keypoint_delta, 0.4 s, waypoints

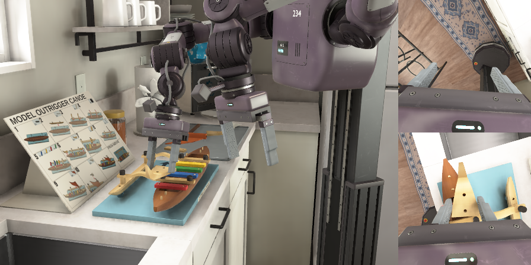R -97 364 1073, -13 95 -29, -91 0 40, 51. L 100 254 820, 21 98 -5, -52 16 84, 110. Base. Camera 487, 0 25 97, 100 0 0

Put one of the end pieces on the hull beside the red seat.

R505510450512499506513499482 L500500500 B500500500
